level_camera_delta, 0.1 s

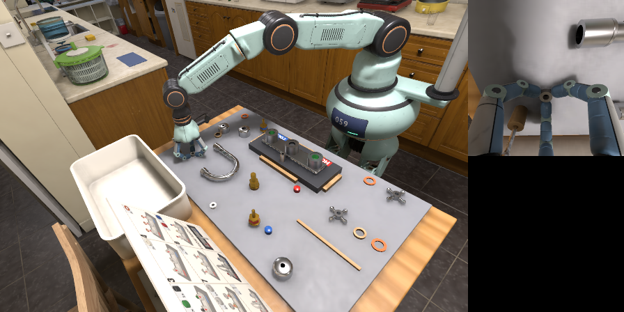R -224 601 704, 0 100 -1, 15 -1 -99, 19, tips 0 -18 133, 15 9 133, -15 9 133. Base. Camera 1472, -8 66 75, 99 12 0

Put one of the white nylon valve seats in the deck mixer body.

R500501500500500500492t500504500i495498500m504497500 B500500500
